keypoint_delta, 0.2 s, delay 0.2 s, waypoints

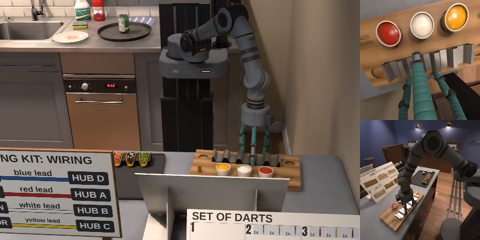R 245 998 1549, -1 100 -8, -94 -4 -33, 79. Base. Camera 1917, -1 48 88, 100 3 0

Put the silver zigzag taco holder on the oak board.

R500499500512501504487500496 B500500500
